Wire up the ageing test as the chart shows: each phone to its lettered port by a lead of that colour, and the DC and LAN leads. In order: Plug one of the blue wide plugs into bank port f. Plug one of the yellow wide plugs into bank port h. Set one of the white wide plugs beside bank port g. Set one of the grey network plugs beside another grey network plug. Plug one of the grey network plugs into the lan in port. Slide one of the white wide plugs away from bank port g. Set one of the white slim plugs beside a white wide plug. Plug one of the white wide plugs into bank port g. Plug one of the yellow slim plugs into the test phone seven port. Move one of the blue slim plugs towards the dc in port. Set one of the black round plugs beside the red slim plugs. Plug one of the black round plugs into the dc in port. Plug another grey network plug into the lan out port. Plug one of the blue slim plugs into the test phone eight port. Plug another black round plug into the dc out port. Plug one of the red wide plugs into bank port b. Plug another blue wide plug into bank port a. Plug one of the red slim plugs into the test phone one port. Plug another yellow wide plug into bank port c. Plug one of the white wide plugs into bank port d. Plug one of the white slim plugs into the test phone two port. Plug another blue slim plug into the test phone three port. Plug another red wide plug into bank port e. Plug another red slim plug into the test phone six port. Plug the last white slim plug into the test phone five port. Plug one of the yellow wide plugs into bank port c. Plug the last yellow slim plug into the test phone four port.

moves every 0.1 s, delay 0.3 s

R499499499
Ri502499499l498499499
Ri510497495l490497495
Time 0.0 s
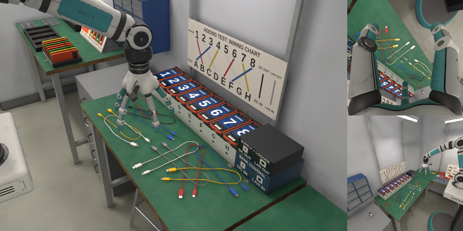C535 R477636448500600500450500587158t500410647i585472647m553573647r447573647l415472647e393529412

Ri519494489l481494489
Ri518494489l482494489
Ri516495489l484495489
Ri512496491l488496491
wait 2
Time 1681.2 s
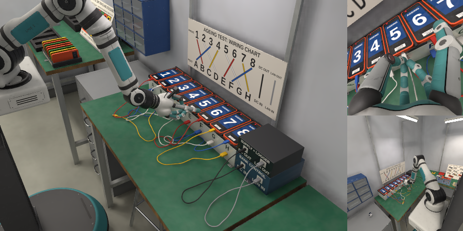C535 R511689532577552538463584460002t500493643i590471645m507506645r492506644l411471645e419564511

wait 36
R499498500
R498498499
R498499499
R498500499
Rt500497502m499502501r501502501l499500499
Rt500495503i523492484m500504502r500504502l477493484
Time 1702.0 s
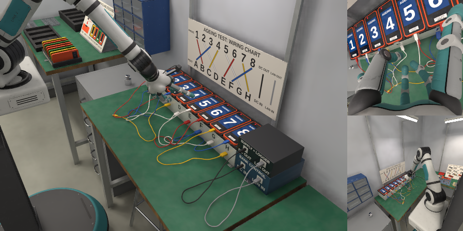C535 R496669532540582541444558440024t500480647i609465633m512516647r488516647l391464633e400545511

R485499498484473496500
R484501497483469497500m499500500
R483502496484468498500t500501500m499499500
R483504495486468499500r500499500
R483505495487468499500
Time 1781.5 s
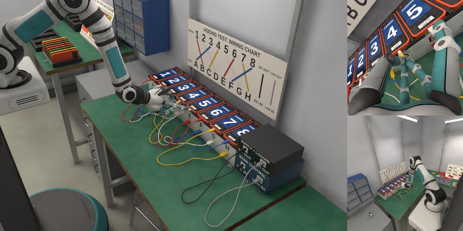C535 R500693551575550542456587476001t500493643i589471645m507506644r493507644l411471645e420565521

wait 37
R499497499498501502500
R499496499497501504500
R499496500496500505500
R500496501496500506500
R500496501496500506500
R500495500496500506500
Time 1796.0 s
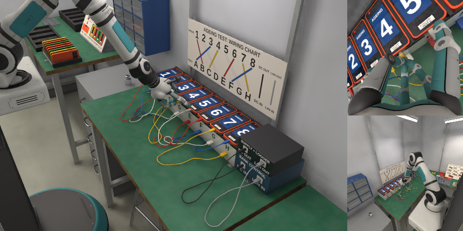C535 R501689551553580528431560461002t500494643i589471645m507507645r493507645l411471645e411555524

hold
hold
R500499500
hold
hold
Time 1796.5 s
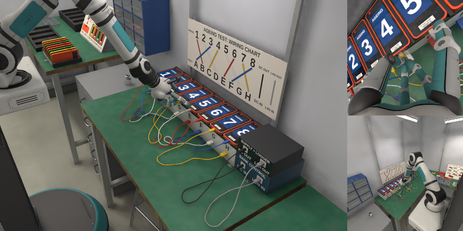C535 R501689551553580528431560461002t500494643i589471645m507507645r493508645l411471645e411555524

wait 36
R500499500500500499500
R501499500501500497500
R501499500502500497500
R501498500502500496500
R501498501503500496500
R501498501503500495500
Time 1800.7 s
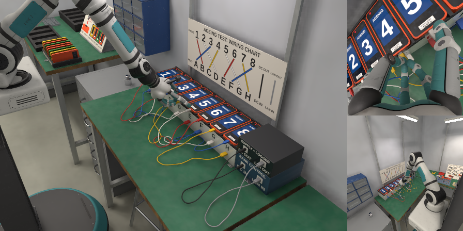C535 R501689551554579529432562461002t500494643i589471645m507507645r493508645l411471645e411555524

R502499501503500495500t500501499
R502499501503500495500
R502498501503500495500
R502498501502500496500t500501500
R502498501502500497500
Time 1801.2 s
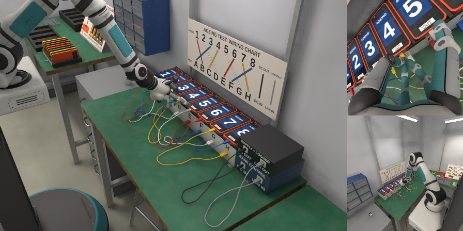C535 R501688551560574532436568464002t500494643i589471645m508507646r493508646l411471645e411555524

hold
hold
R502499501
hold
hold
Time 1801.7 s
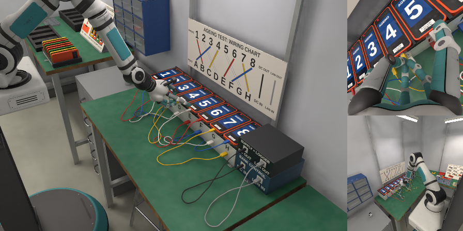C535 R501688551563570534439572466002t500495643i589471645m508507646r493509646l411471645e412556523

hold
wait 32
R502499502503500495500
R503499502506500490500
R504500501508500487500m495496497
R504500502509500486500
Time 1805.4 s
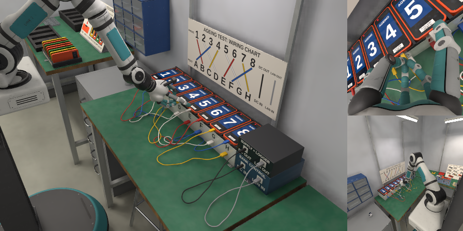C535 R501688551563570534439572466002t500495643i589471645m508507646r493509646l411471645e412556523

R503501502508500486500t500498501i502499499m496498498r502496498l497499499
R504499502507500487500i505498497l495498498
R505498502505500492500i506498497r503496498l494498497
Ri506498497l495498497
Ri504499498l496499498
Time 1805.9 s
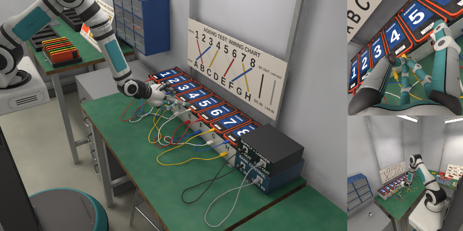C535 R501689551574553541453585475002t500495643i589471645m508508646r493509646l411471645e417562522

hold
Ri501500499l498499499
hold
Ri501500499
hold
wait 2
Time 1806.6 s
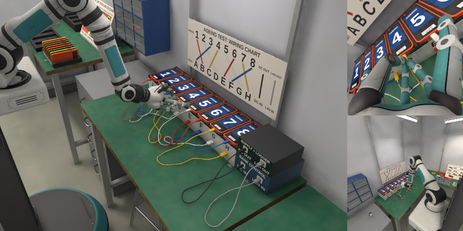C535 R501689551578545543460589479005t500493644i597469641m508509646r493511646l403468641e419564521

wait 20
R504498502
R502498501i499500501
R500498500l501501500
R499498499t500495503i512496491m499501500r500499500l488496491
R498498499500500499500m499502501
R498498499499500500500t500494502i512496491m500505501r499502500l489496492
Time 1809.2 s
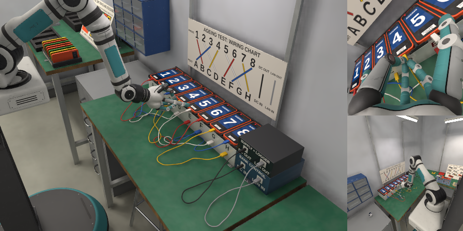C535 R501688551578545543460589480005t500493644i598469640m508509646r493510646l402468641e419564521

Rt500496501i507498494m501505501r499503500l493498494
R498499499500500501500t500498500i504499497
R498499498t500496500m502506500r498504500
R498498498499500501500t500498500i503499497m501505500r499501500
R497496498498499502500t500495500i502499498m503504500r497503500
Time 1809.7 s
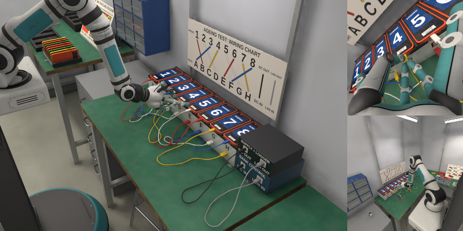C535 R501688551578545543461589479010t500487647i612464630m508510646r492510646l390464631e418563521

R496494498498499503500t500498500m502500500r499502500
R494490496497499505500t500495500m503502500r497504500
R492485495496498506500t500498500m501501500r499502500
R488481492496497506500t500497500m502502500r498503500
R483480489497497505500
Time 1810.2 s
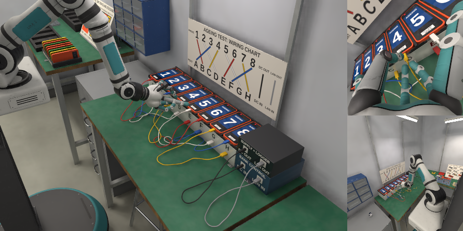C535 R500687550576548543458588477020t500482646i613464629m511516646r490514646l387463629e416561520

R479480487497497505500t500498500m501502500r498502500
R478481486498497504500
R482484488498497503500
R487488491499498502500
R493493496
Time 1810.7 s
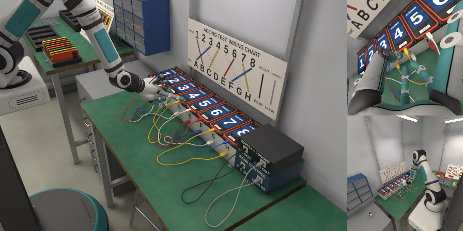C535 R492678546569558543450581469028t500478646i613463629m513518646r487518646l387463629e406549517

hold
hold
R499499499
hold
hold
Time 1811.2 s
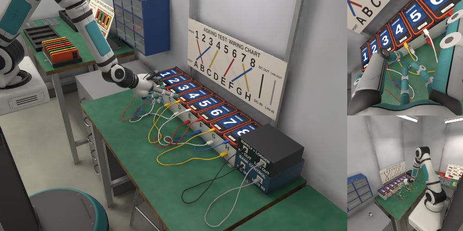C535 R486673542566561544449579466029t500477646i613463629m513519646r486518646l387463629e399544515

hold
R495497498499498501500t500499500m501500500
R490494495499497501500m501501500r499501500
R482491491499495501500t500499500
R474488488499493502500t500498500m501501500r499502500
R469486485498492503500t500499500
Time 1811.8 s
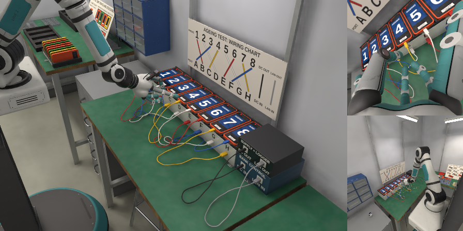C535 R486673542565562544449579465029t500477646i613463629m513519646r486518646l387463629e399543514

R466486484497491503500t500498500m501501500
R464488483497489503500m501501500
R463489483497489504500t500498500m501502500r499502500
R462491484497489504500
R462492485496488504500t500498500m501502500r499502500
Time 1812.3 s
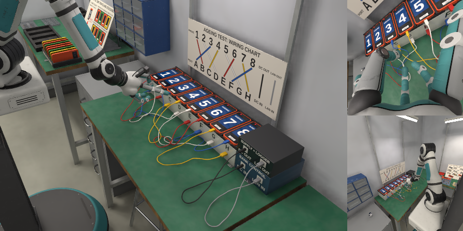C535 R472667535557566549451575456033t500475646i613463629m514520646r485520646l387463629e387536510

R464494485496488503500
R468495487497490503500
R477497491498493503500
R486498494499495502500
R493499497
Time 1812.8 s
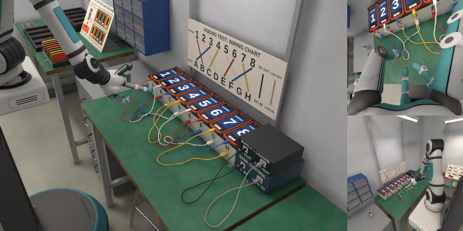C535 R451662527542572555458569442038t500472646i613463629m516522646r484522646l387463629e374531507

hold
hold
R500499500
hold
hold
hold
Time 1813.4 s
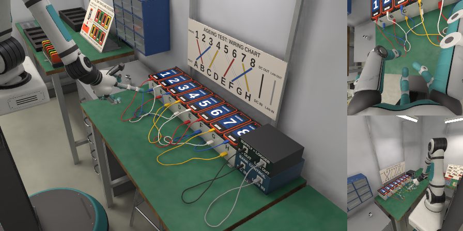C535 R444662524536574557460567438039t500472646i613463629m516522646r484522646l387463629e370530507

R503504501501501499500t500501500m499499500r500499500
R506510503503502498500t500505498i498501502m497496498r502497499l502501502
R511519506505504496500t500503500i499500500m499498500r501498500l499500500
R515525509507506494500t500503499m499498499r501498499l500500501
R518529510509507493500t500508497i497501502m496494497r504494497l504501504
R519530510509507493500t500501501i502500499m499499501r501499501l501500500
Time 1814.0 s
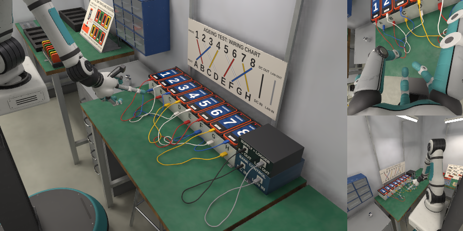C535 R446664525539572558460570440034t500475646i612464630m515520646r485521646l388464630e373531506

R519531510509508492500t500501502m499499502r501499502
R519531511508508492500t500500502m500500502r500500502l497499497
R519531513507509491500
R520530515506509490500t500506497i498500501m496495497r504495497l497499498
R521529516505510489500t500501500i499500500m499499500r501499500l497499497
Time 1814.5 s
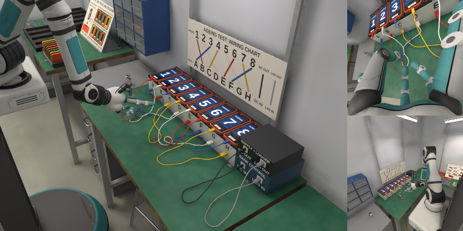C535 R455678531552558562463582456028t500478646i613464629m513518646r487518646l391464633e397544499

R522527516505510489500t500501500m499499500r501499500
R523522516503509491500t500505498i498501502m498496498r503496498l502501501
R524516516501508492500t500499501i501499499m500500501r500500501l499500499
R525510515500507493500t500501500i501500500m499499500r501499500l499500499
R525507512500506494500t500504498i497501503m497497498r502497498l503501503
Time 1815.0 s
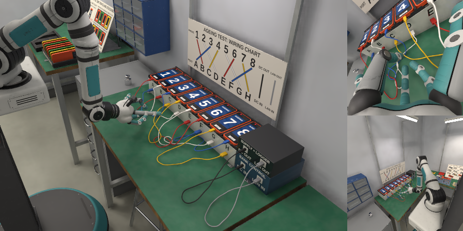C535 R469696539572539557473592472022t500482646i612464630m511516646r489516646l388464630e420567503

R524504509500505495500t500498501i501500500m501501501r499501501l499499499
R522503507500504496500
R521502505r498502502
R519502503500501499500
R518501502500501499500
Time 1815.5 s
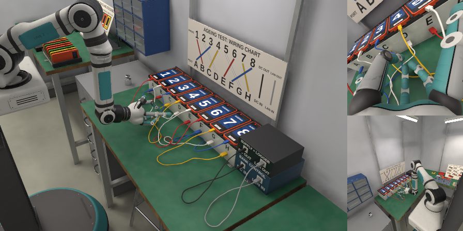C535 R483700546582531549480595474017t500484645i611464631m510514646r490514646l389464631e427579514

R515501501
R511500501
R507500500
R503499500
hold
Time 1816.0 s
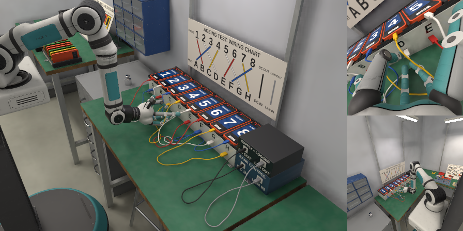C535 R493702547583529547481595475022t500481647i613464629m511515647r489515647l388463629e429582517

hold
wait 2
R503499502
R507499504
R508499505
R508499505
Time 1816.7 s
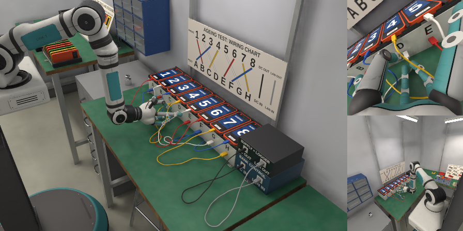C535 R494702547583529547481595475022t500481647i613464629m511515647r489515647l388463629e429583517

R507499504
R506499503
R505499503
R505499503
R506499503
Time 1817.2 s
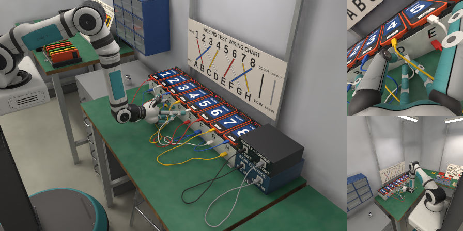C535 R499702550583529547481595475022t500481647i613464629m511515647r489515647l388463629e429583519

R507499503
Rr500501501
Rr500502501
R506498503
hold
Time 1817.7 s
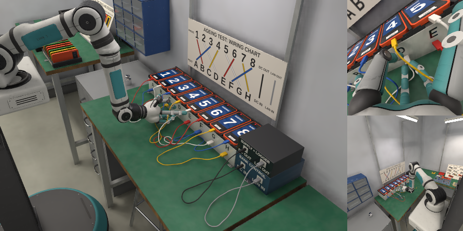C535 R499702551583530547480595474021t500481647i613464629m511515646r489514646l388463629e429584520

Rr500503502
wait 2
R507497503
hold
R507496503r500503502
R508496503m501500501
R508496503
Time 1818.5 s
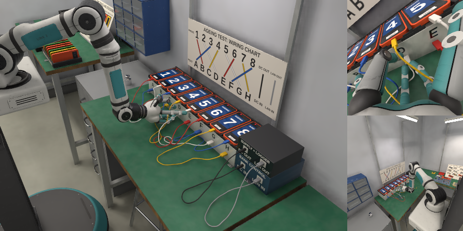C535 R499702551583530547480595474022t500481647i613464629m511516646r489515646l388463629e429583520

Rr500503503
hold
R509498503
R509498503
Rm501499500
hold
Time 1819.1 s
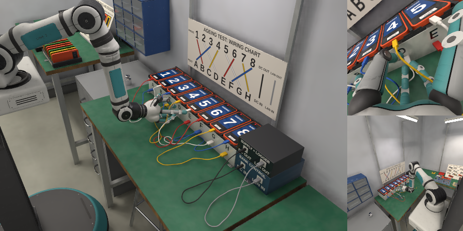C535 R499701551583531547480594474022t500481647i613464629m511516647r489515647l388463629e429583520

hold
R507498502
R505498500m501498500
R502498499r499503502
R499499498m500499500
R494499495
R488499492m499501500
R486498491r500499499
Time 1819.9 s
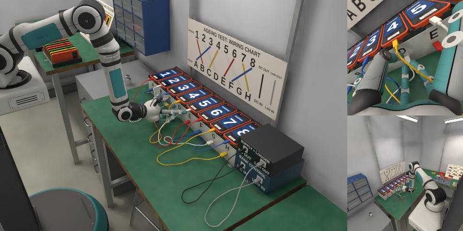C535 R499701551583530547481595474022t500481647i613464629m512514647r489516648l388463629e429582520

R488498493r500498498
R493499496
hold
hold
R499499500
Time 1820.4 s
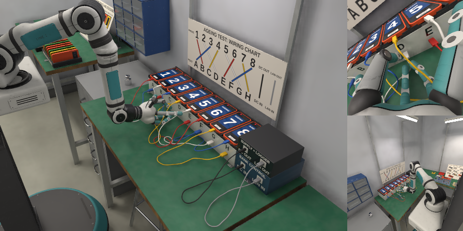C535 R494701547583529547481595475022t500481647i613464629m511515647r489516647l388463629e429582517

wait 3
R495499499
R490498498
R482497496
R475496495500499502500
R471493493500498504500
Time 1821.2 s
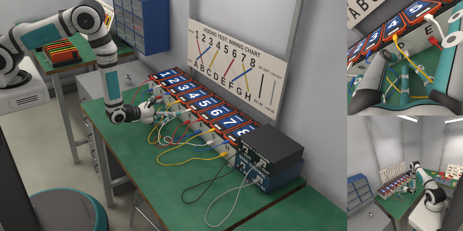C535 R493701547583529547481595475022t500481647i613464629m511515647r489516647l388463629e428582517

R469490490500497506500
R468486484500496509500
R471483477500495511500
R479481469500496511500
R488482462500498510500
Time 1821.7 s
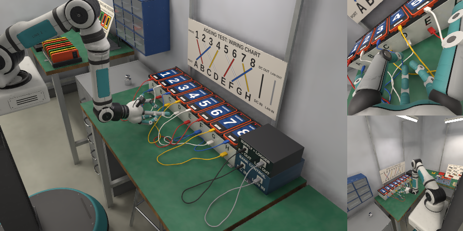C535 R478698543579535550475593474022t500481647i613464629m511515647r489516647l388463629e426576513

R499484455499500507500
R509488452498502505500
R518492453499505503500
R524496455500507502500
R528499458501507501500
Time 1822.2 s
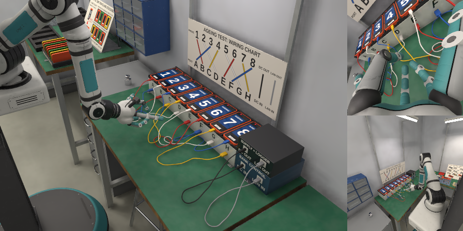C535 R471689524571548552461588472022t500481647i613464629m511515647r489516647l388463629e413560497

R528501461501507501500
R521501471501506501500
R513500481500504501500
R506499491500502500500
hold
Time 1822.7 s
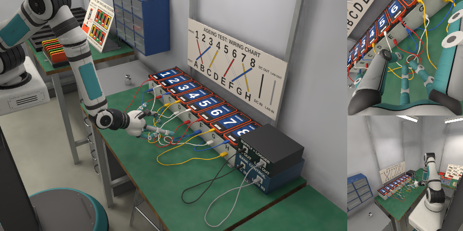C535 R485689501575550544455587478022t500481647i613464629m511515647r489516647l388463629e410560487

hold
hold
hold
R504500503499500499500
R509502507499500498500
R516505513498499497500
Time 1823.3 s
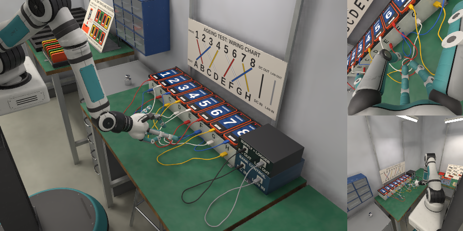C535 R488689497576550542454587479022t500481647i613464629m511515647r489516647l388463629e410561485

R521508517497498497500
R525509518497498496500
R525509517497498495500
R522509515498498494500
R519509512498498494500
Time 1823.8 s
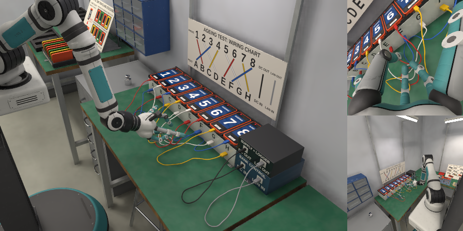C535 R496692503577548542458588475022t500481647i613464629m511515647r489516647l388463629e415565488

R517509509499498494500
R516508507500498494500
R515507504501498494500
R514506503502499494500
R513505502502499495500
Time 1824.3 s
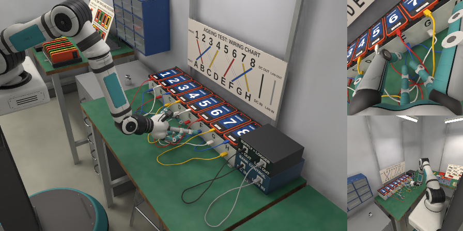C535 R508697510580542544469590471022t500481647i613464629m511515647r489516647l388463629e422575493

R512504501502500495500
R509503501502500496500
R505502501501500497500
R502500500
hold
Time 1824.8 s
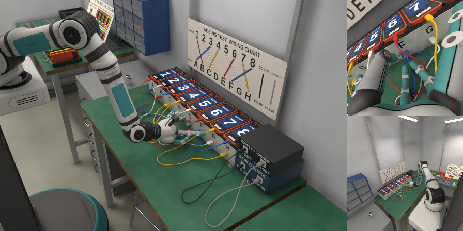C535 R516700511583532546478594474022t500481647i613464629m511515647r489516647l388463629e427585492

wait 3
R502499503
R505500506501500499500
R506501507
R506500505
R506499504500500499500
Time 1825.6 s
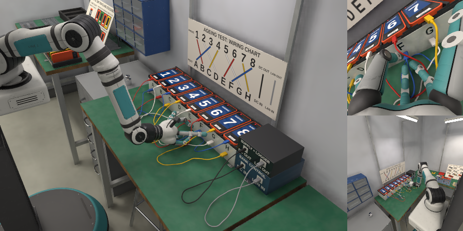C535 R518701512583531547480594474022t500481647i613464629m511515647r489516647l388463629e428588493

R505499503
R504499502
R503499501
R504498501
R505498501
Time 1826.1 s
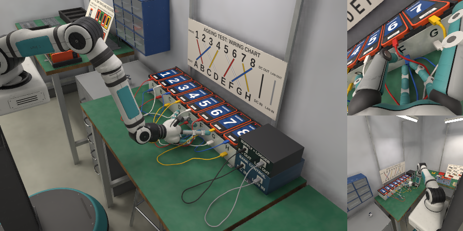C535 R521701514583529547481595475022t500481647i613464629m511515647r489516647l388463629e429590495

R506497502r501501501
R507497503
R508497503500500499500
R509497503
Rr500503503
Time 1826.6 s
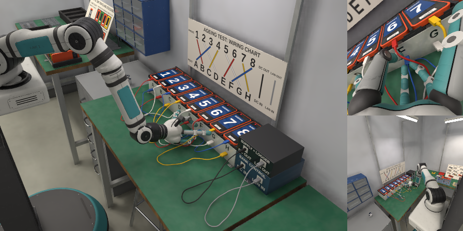C535 R522702514583530547481595475022t500481647i613464629m511515647r488514645l387463629e429590495

hold
R508498504r499504504
hold
Rm499500499r499505505
Rm498500499r498506505
